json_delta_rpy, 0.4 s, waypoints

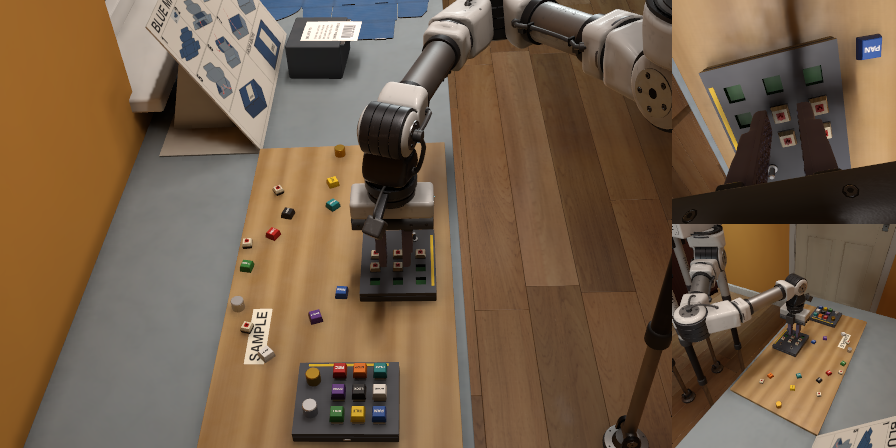R 603 24 57, 0 0 -100, 100 -2 0, 23. Base. Camera 570 855 885, 10 -73 -67, -99 -5 -9

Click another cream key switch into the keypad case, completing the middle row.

{"arm": {"position": {"x": 142.4, "y": 63.6, "z": 5.5}, "rotation": {"roll": 0.0, "pitch": 0.2, "yaw": -10.2}, "grip": 0.24}, "base": {"forward": 0.0, "left": -0.2, "turn_left": 0.0}}
